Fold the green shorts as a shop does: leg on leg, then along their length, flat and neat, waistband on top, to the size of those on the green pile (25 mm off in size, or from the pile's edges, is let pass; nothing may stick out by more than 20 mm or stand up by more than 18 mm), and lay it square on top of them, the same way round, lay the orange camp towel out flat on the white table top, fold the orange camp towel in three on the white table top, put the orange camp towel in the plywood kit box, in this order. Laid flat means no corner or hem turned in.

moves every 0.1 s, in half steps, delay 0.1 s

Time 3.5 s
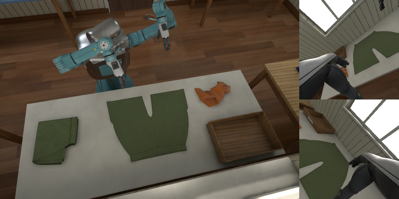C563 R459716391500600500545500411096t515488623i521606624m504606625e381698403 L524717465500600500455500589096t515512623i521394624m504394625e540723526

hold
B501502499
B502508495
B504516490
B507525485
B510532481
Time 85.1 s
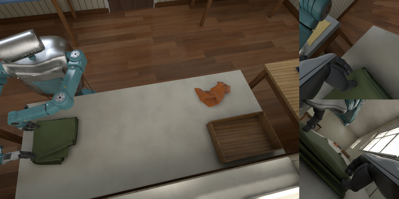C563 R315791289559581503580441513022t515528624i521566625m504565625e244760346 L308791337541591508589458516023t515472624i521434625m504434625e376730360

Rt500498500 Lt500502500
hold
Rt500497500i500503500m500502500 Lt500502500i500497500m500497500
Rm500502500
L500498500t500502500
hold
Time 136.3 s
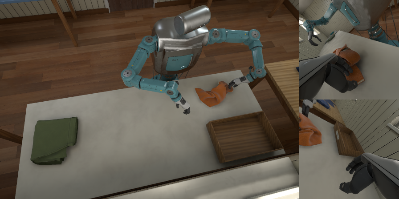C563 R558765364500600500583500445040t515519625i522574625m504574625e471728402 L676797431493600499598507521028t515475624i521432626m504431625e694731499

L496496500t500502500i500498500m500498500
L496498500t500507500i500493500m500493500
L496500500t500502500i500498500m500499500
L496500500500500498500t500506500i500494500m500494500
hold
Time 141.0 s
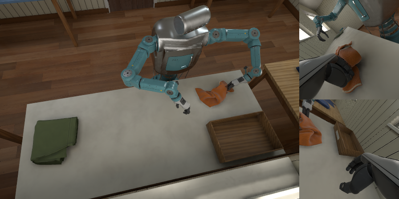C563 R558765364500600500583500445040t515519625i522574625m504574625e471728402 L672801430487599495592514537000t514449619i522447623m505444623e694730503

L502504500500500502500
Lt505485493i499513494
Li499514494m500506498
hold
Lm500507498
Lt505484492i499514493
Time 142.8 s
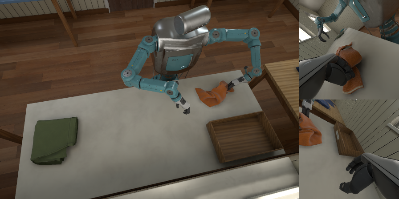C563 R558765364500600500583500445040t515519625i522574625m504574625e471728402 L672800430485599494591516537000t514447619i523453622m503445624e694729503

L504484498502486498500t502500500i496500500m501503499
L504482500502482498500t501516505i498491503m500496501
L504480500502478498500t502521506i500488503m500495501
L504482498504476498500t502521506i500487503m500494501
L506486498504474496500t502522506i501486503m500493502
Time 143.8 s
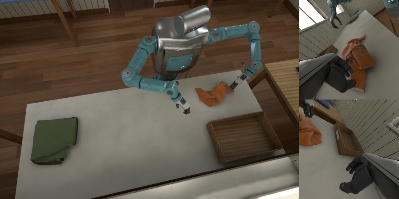C563 R558765364500600500583500445040t515519625i522574625m504574625e471728402 L675794429493600496570508571021t514471623i522435626m504435625e693723512

L504496494506468496500t501507501i499494500m500493500
L504498494506468496500t501503500i499498499m500497500
L502502494504468496500t500506500i500494499m500493500
L500506494504470496500t500503500i500497500m500497500
L498508494504470496500t500507500i500493500m500493500
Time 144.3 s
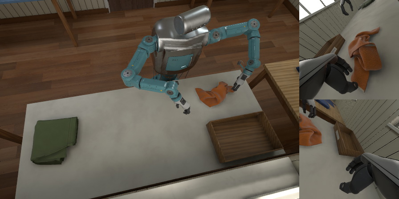C563 R558765364500600500583500445040t515519625i522574625m504574625e471728402 L677793428497600499547502588035t515478624i521429625m504428625e692720515

L498510494504472496500t500503500i500497500m500497500
L498512494504474498500t500507500i500493500m500493500
L496512494502476498500t500503500i500497500m500497500
L496512496502478498500t500506500i500494500m500494500
L496512498502482498500t500503500i500497500m500497500
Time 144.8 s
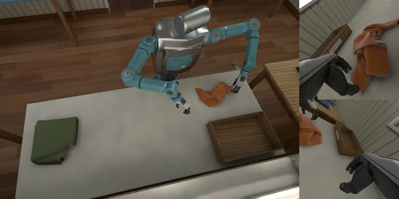C563 R558765364500600500583500445040t515519625i522574625m504574625e471728402 L676796426500600502524498597051t515486624i521420625m504420626e692719514

L498514500502488498500t500504500i500496500m500496500
L498514500502494498500i500498500m500498500
L500512500
L500510500
L500510500
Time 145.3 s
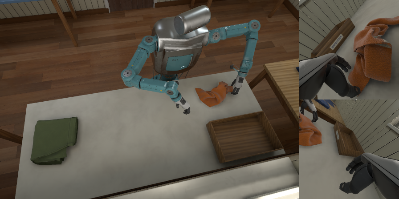C563 R558765364500600500583500445040t515519625i522574625m504574625e471728402 L676799426501600504514496599059t515490624i521416625m504416625e692721513

L498508500
L500506500
hold
hold
hold
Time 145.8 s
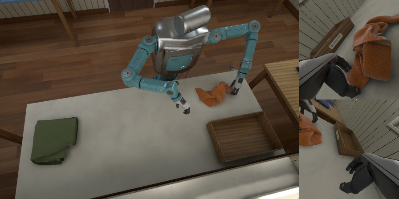C563 R558765364500600500583500445040t515519625i522574625m504574625e471728402 L676801426501600504514496599060t515490624i521416625m504416625e692721512

L500502502494500502500
L500504502488500501500t500498500i500502500m500502500
L500504504t501495500i500503500
L500504504496500502500t501497500i500502500m500502500
Lt501495500i500503500m500502500
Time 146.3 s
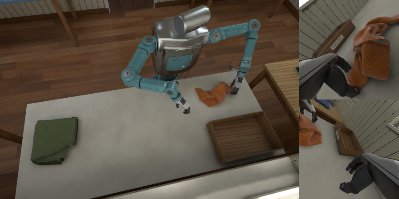C563 R558765364500600500583500445040t515519625i522574625m504574625e471728402 L676801426500600498514502599057t514489624i521418625m504417626e692720513

L500506502t502486499i500508499m500505499
L502506504t501496500i500503500m500504500
Lt501489499i500506499m500504499
L502504502498500500500t502479496i500513498m500508499
Lt503470493i499520496m500511498
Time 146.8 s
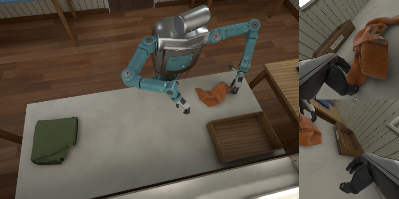C563 R558765364500600500583500445040t515519625i522574625m504574625e471728402 L676801427500600498514502599044t515482624i521425625m504422625e692719514

L502504502t503474493i499517496m500511498
L500502504498498500500t501488497i500509498m500508499
Lt500500501i500503500
L502500504498500500500t499502502i500502501m500502501
Lt499505502i500500501m500500501
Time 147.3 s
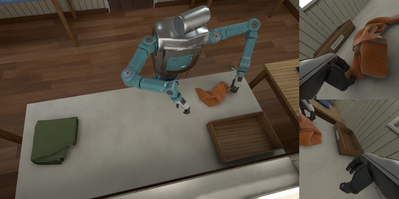C563 R558765364500600500583500445040t515519625i522574625m504574625e471728402 L676801428500600497514503599009t517461620i521438623m504435623e692719515

L502502504t499509503i500497501m500498501
Lt499512503i500494501m500497501
L500502504498500502500t499512503i500494501m500497501
Lt499512502
L500504502500500500500t499511502
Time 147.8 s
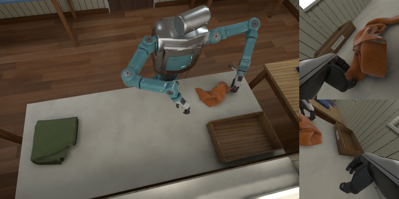C563 R558765364500600500583500445040t515519625i522574625m504574625e471728402 L676801428499600495514505599022t515469623i521432625m504432625e691718515

Lt499510501
Lt500509501
Lt500508501
hold
Lt501498500i500501500m500501500
Lt501489498i500506499m500504499
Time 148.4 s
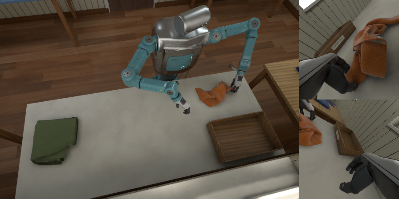C563 R558765364500600500583500445040t515519625i522574625m504574625e471728402 L676801428500600495514505599030t515476624i521431625m504432625e691718516

Lt502478494i500513497m500507498
L500506502t503472491i500517495m500509497e500508504
L500504500t502481493i500512496
Lt501492498i500506499m500503500
Lt500498500i499503500m500501501
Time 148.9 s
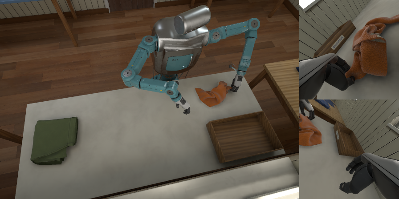C563 R558765364500600500583500445040t515519625i522574625m504574625e471728402 L676801429499600496514504599005t516460621i521440623m504440623e691719516

Lt500499501i499503500
Lt500502501i500501500m500499500
Lt499506502i500499501m500498501
L502502502t499508502i500498501m500498501
Lt499505502
L502504504t500498500i500503499m500501500
Lt501492498i500507498m500503499
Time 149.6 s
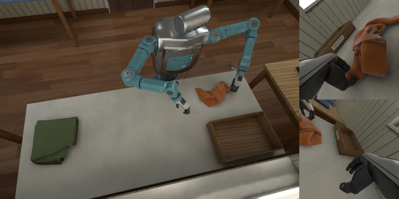C563 R558765364500600500583500445040t515519625i522574625m504574625e471728402 L676801429499600495514505599012t515464623i521437625m504437625e691719516

L500504502t501491498i500508498m500504499
Lt501492498i500507498
Lt502485495i499511496m500505498
Lt502484494i499513496m501506498
L500504502t503478490i499517493m501508497
Lt503477489i500518493
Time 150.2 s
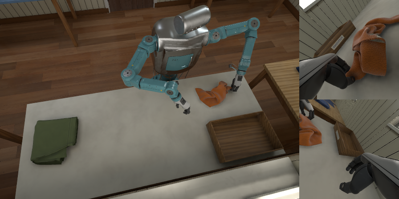C563 R558765364500600500583500445040t515519625i522574625m504574625e471728402 L676801429499600496514505599004t516460623i520441625m504442624e691718516

L502504502t503476488i499518492m500508496
Lt503476488
Li499519492
L502502504t504476489
Li500519492
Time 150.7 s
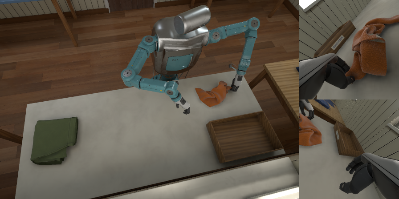C563 R558765364500600500583500445040t515519625i522574625m504574625e471728402 L676801429499600495514505599003t516459622i522441625m504442624e691718517

hold
Lt502475488m500508497
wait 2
Li499520492
L504496500m501508496
L506486502
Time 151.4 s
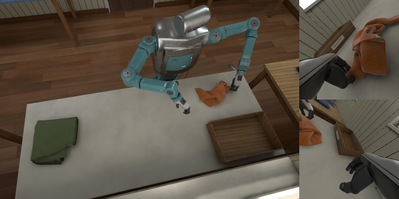C563 R558765364500600500583500445040t515519625i522574625m504574625e471728402 L676801430499600495514505599002t516459623i523441625m503443624e691718517

L506478502
L506470500m501508497
L508468500
L510468503
L508472502t502474488
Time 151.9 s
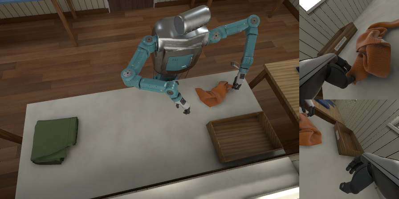C563 R558765364500600500583500445040t515519625i522574625m504574625e471728402 L678794430500600496514504599002t517459623i524442625m504444624e690715519

L506476500m500508496
L504486500
Li496520491m500509496
Lt501474487
hold
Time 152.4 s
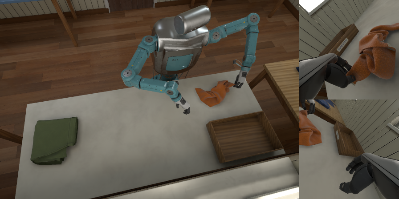C563 R558765364500600500583500445040t515519625i522574625m504574625e471728402 L679790430500600496514505599001t518459623i526442625m504444624e689713521

Lt501473487i493519492
hold
hold
Lt504473487i500521491
hold
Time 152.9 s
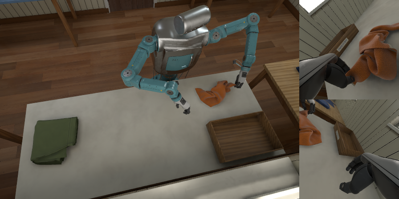C563 R558765364500600500583500445040t515519625i522574625m504574625e471728402 L679790430499600495514505599001t514459623i518441625m504444624e689713521

L500498500
L500496500m501509496
L498490500
L498482500i492518492
L498476498
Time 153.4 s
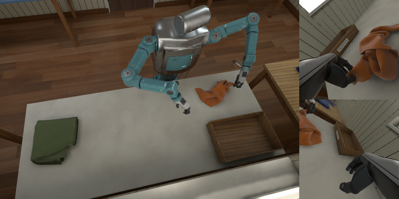C563 R558765364500600500583500445040t515519625i522574625m504574625e471728402 L679789430499600495514505599001t518460623i527443625m504445625e689713521

L496468498i494520491
L494460498
L494450498
L494444496498502502500t505472487
L492436496494502502500
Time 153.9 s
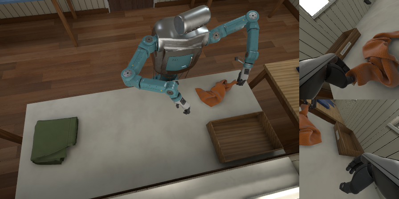C563 R558765364500600500583500445040t515519625i522574625m504574625e471728402 L678778430499600495514505599001t514459623i517442625m504445625e687711524

L490430495492502502500
L486422493490500503500
L484416493490500503500e491504518
L482412493488502503500
L482410491488502503500
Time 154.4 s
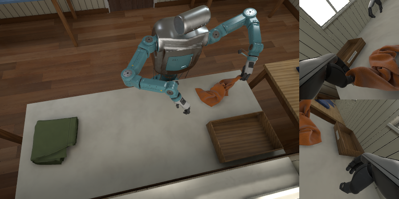C563 R558765364500600500583500445040t515519625i522574625m504574625e471728402 L674758428497599487515513598001t514459623i517441625m504445625e684709529

L481412489486502503500
L477412489486502503500
L475412487484502505500
L473414486484502505500
L471416486484502505500i503523490
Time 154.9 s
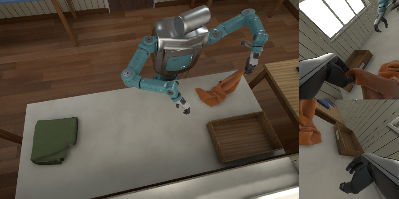C563 R558765364500600500583500445040t515519625i522574625m504574625e471728402 L668734424494596474516527595001t514459623i517441626m504444625e684710529

L467416484484504505500
L465416482482504505500
L465416482482502505500m500510495
L463416482482502505500
L463418482482502503500
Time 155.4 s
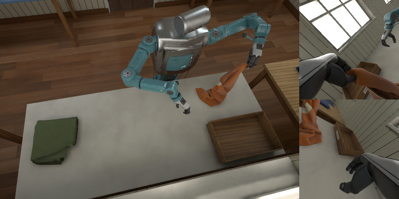C563 R558765364500600500583500445040t515519625i522574625m504574625e471728402 L659712420490591460517542589000t517458623i522441626m504444625e688712522

L471432484484502503500e517506453
L479448489486502505500e496472498
L478454493488502503500
L476454491488502501500
L473444484486502503500
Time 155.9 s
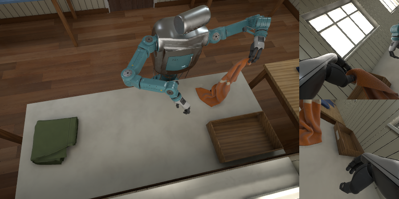C563 R558765364500600500583500445040t515519625i522574625m504574625e471728402 L652696416487585449517553583000t517458623i522441626m503445625e690710514

L467430482484502505500
L461420484482504505500
L459418484480504505500
L459420482480504505500
L459420480480502505500i497523490
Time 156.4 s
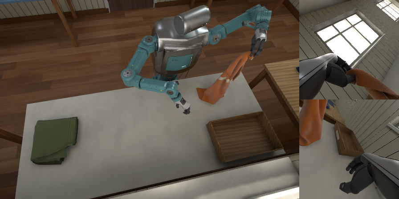C563 R558765364500600500583500445040t515519625i522574625m504574625e471728402 L642677411483576437517565574000t517458623i522441626m503445625e684693516

L459420480480502505500
L459422482480504505500
L457422482482504505500t502473486
L457422480482502505500
L455424480482502505500
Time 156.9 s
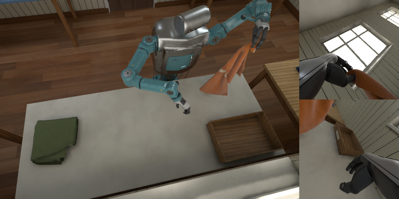C563 R558765364500600500583500445040t515519625i522574625m504574625e471728402 L631656406478564427516577562000t517458623i525442626m503445625e676679513

L455426480484502505500
L459430480484502505500
L461436482484502503500
L465444484486502503500
L469450486486502503500
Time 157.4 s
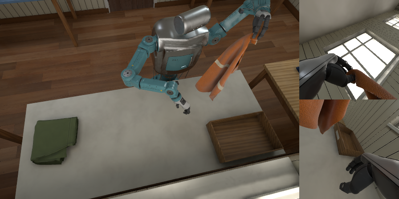C563 R558765364500600500583500445040t515519625i522574625m504574625e471728402 L619637400475553419515585551000t518457623i525441626m503445625e666668508

L473458486486502503500
L477464489488502503500e485488485
L482470491490502503500e491492483
L486476493492502502500e493494488
L488482495e494494492
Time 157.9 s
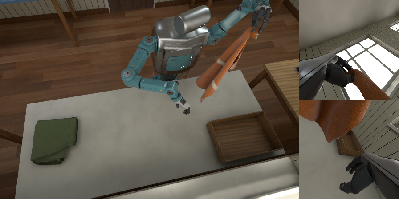C563 R558765364500600500583500445040t515519625i522574625m504574625e471728402 L613627397472544415513590542000t518457623i525441626m503445625e660664504

L492488498498500502500e498498492
L496494498
hold
L500498500498500500500
hold
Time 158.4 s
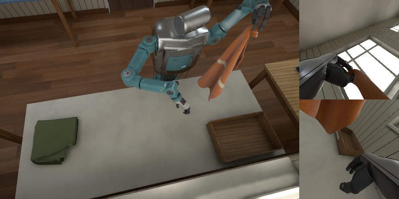C563 R558765364500600500583500445040t515519625i522574625m504574625e471728402 L611625396472542414513591540000t518457623i525441626m503445625e659663502

hold
hold
hold
hold
hold
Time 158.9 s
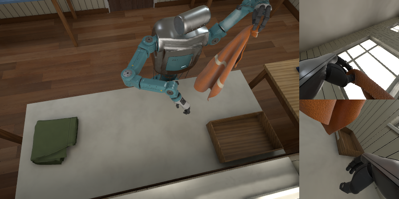C563 R558765364500600500583500445040t515519625i522574625m504574625e471728402 L611625396472542414513591540000t518457623i525441626m503445625e659663502

hold
hold
hold
hold
hold
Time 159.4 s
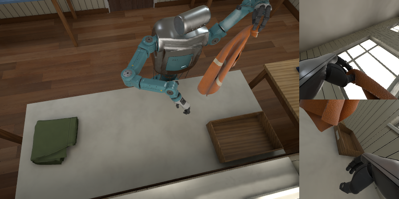C563 R558765364500600500583500445040t515519625i522574625m504574625e471728402 L611625396472542414513591540000t518457623i525441626m503445625e659663502

hold
hold
hold
hold
hold
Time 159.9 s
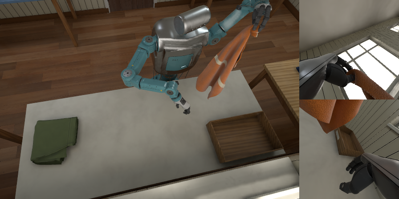C563 R558765364500600500583500445040t515519625i522574625m504574625e471728402 L611625396472542414513591540000t518457623i525441626m503445625e659663502

hold
hold
hold
hold
hold
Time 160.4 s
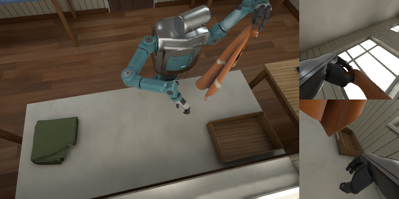C563 R558765364500600500583500445040t515519625i522574625m504574625e471728402 L611625396472542414513591540000t518457623i525441626m503445625e659663502

hold
hold
hold
hold
hold
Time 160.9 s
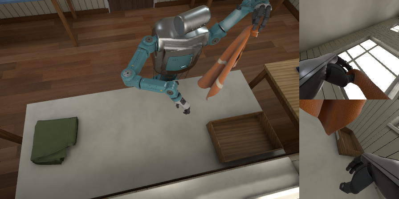C563 R558765364500600500583500445040t515519625i522574625m504574625e471728402 L611625396472542414513591540000t518457623i525441626m503445625e659663502

hold
hold
hold
hold
hold
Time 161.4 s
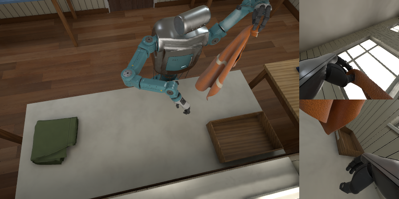C563 R558765364500600500583500445040t515519625i522574625m504574625e471728402 L611625396472542414513591540000t518457623i525441626m503445625e659663502

hold
hold
hold
hold
hold
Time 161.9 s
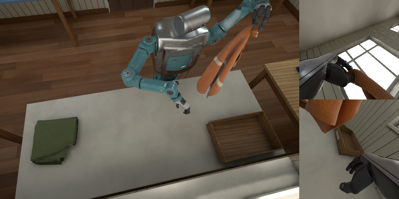C563 R558765364500600500583500445040t515519625i522574625m504574625e471728402 L611625396472542414513591540000t518457623i525441626m503445625e659663502

hold
hold
hold
hold
hold
